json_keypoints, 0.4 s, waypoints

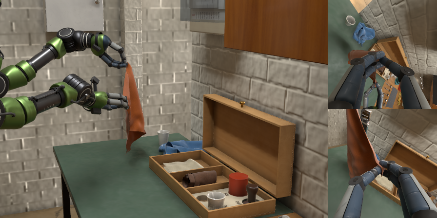R 491 69 261, 93 28 -23, 36 -79 49, 0, tips 0 -5 145, 12 1 147, -12 1 147. L 542 241 385, 75 -25 -61, 41 -55 73, 0, tips 0 1 144, 12 -4 147, -12 -2 145. Base. Camera 101 -1365 586, 34 91 -23, 94 -35 0
{"right": {"points": [379.2, 34.7, 288.7, 487.3, 76.5, 255.8, 494.5, 60.7, 265.7], "thumb": [0.0, -5.2, 145.0], "index": [11.5, 1.5, 146.7], "middle": [-11.5, 1.1, 146.8]}, "left": {"points": [452.6, 271.7, 458.9, 546.3, 235.6, 392.4, 538.1, 246.7, 377.9], "thumb": [0.0, 1.0, 143.8], "index": [11.5, -3.8, 146.6], "middle": [-11.5, -1.6, 145.3]}, "base": [0.0, 0.0, 0.000]}

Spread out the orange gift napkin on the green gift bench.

{"right": {"points": [396.5, 22.3, 328.2, 507.9, 48.3, 290.6, 513.8, 34.7, 304.0], "thumb": [0.0, 17.8, 131.0], "index": [11.5, -18.0, 135.9], "middle": [-11.5, -18.9, 135.2]}, "left": {"points": [443.2, 267.1, 418.0, 540.3, 239.6, 352.3, 533.2, 253.7, 339.1], "thumb": [0.0, -19.7, 130.6], "index": [11.5, 15.1, 136.6], "middle": [-11.5, 14.3, 136.7]}, "base": [0.1, -0.1, 0.000]}
